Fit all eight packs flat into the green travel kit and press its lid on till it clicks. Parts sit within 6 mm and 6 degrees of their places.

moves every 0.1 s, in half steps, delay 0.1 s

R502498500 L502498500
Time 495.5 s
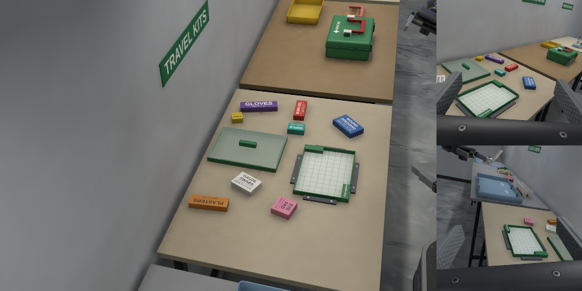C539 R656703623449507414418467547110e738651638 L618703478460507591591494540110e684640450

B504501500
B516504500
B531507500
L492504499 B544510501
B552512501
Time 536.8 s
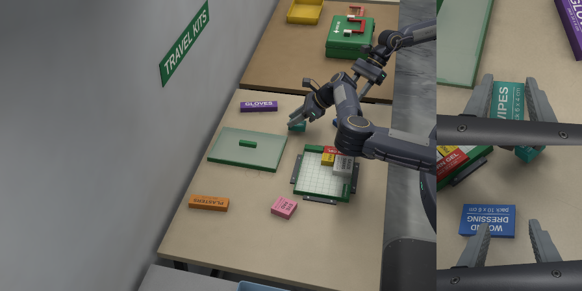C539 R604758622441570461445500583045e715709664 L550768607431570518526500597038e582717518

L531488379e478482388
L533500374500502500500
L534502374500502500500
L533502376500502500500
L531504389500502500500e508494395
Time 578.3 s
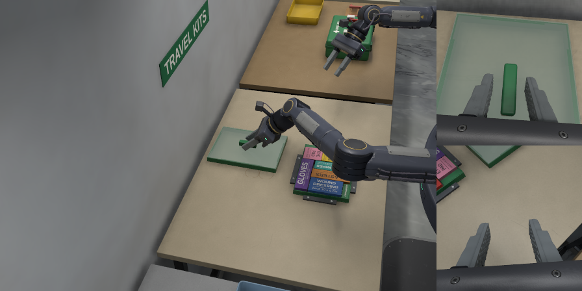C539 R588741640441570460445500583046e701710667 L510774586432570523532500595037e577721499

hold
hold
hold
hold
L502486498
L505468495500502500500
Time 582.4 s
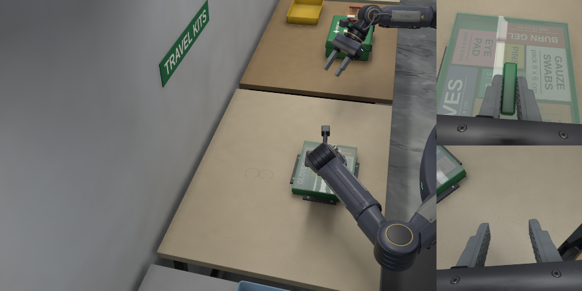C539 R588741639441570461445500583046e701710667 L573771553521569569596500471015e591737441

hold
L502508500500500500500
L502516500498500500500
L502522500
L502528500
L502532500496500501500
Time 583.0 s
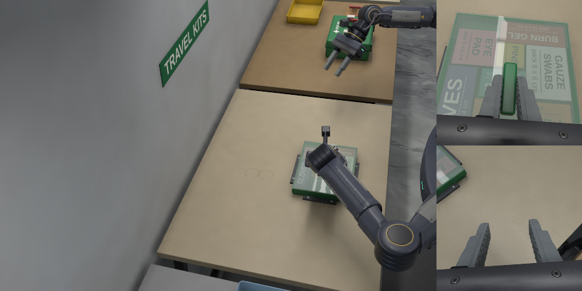C539 R589741639441570461445500583046e701710667 L573771553521569569596500471015e591737441

L502534500
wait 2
L502524500
L502514500498500498500
L502506500
L502498500
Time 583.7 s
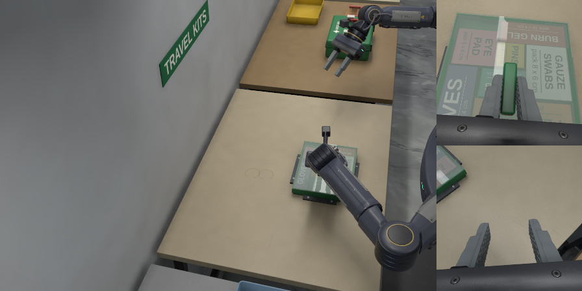C539 R589741639441570461445500583046e701710667 L573771553521569569596500471015e591737441

L502494500500500500500
L502490500
hold
hold
hold
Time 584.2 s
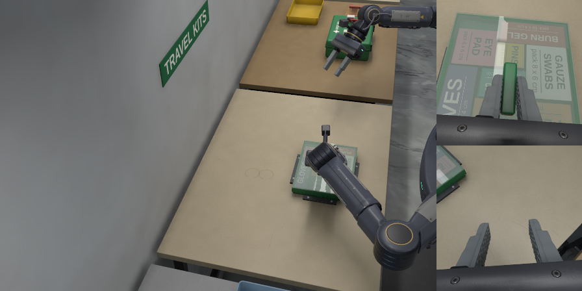C539 R588741639441570461445500583046e701710667 L573771553521570569596500471015e591736441

L502502498
L502506498
L502506498
L502504498500500500525
hold
hold
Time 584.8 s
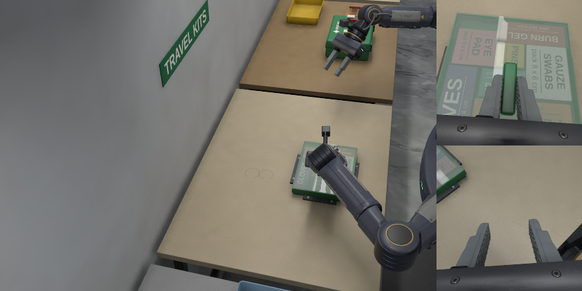C539 R588741639441570461445500583046e701710667 L573771553521569569596500471015e592737441

hold
hold
hold
L502500500500500500540
L502484500498500500540
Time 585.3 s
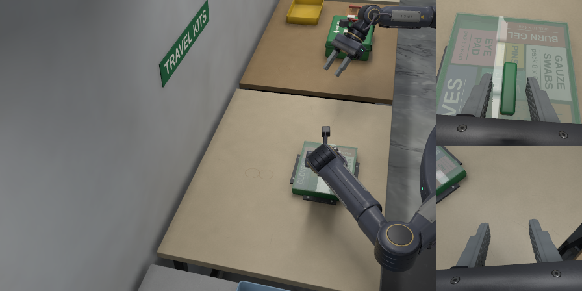C539 R588741639441570461445500583046e701710667 L573771553521569569596500471047e592737441

L499462494498500500540
L492434469500500500540
L484418442500500500530e521468468
L477416419e531472458
L477428415
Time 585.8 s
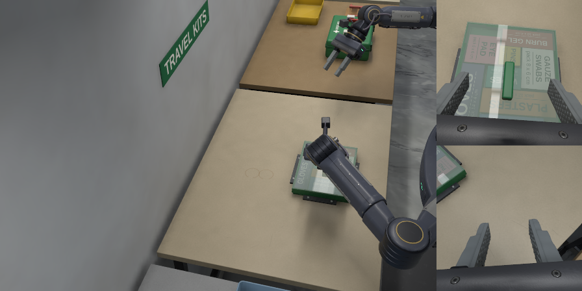C539 R588742639441570460445500583046e701711667 L570757545521570569596500471101e593731437

L479446429
L487466451
L496482476
L499494494
hold
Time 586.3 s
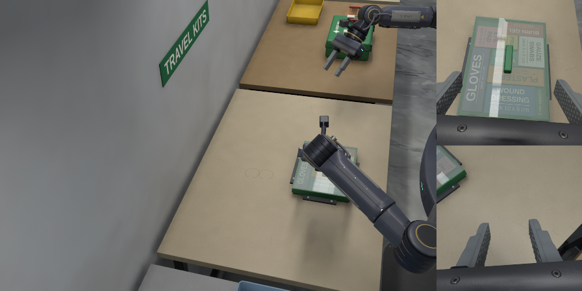C539 R588741639441570461445500583046e701710667 L566746531521570569596500471110e599726431

hold
hold
hold
hold
hold
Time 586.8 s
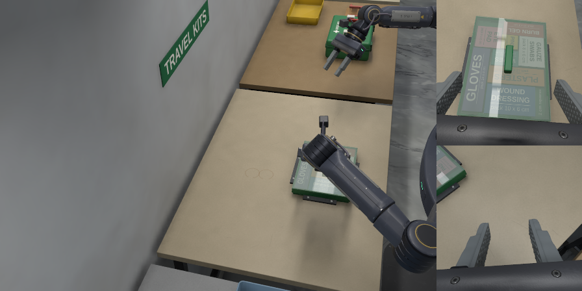C539 R588741639441570461445500583046e701710667 L566746531521570569596500471110e599726431

hold
hold
hold
hold
hold
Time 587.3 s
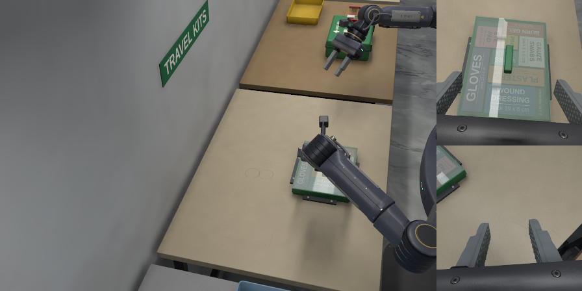C539 R588741639441570461445500583046e701710667 L566746531521570569596500471110e599726431

done
